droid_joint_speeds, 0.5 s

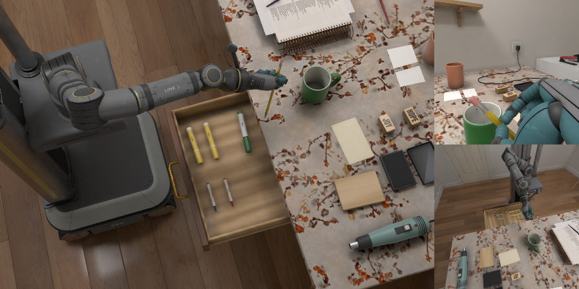R joints 81 51 77 103 -119 20 125, 620 -167 900, 64 38 -67, 64 -74 20, 0, tips 14 30 90, 16 44 92, 5 38 54. Torso joints 391. Camera 307 -861 2372, 6 35 -94, 96 -27 -4

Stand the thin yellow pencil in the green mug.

[-0.61, 0.29, 0.03, -0.66, -0.21, 0.48, 0.51, 1.00, 0.000, 0.000, 0.000, 0.000, 0.000, 0.000, 0.000, 0.000, 0.000, 0.000]
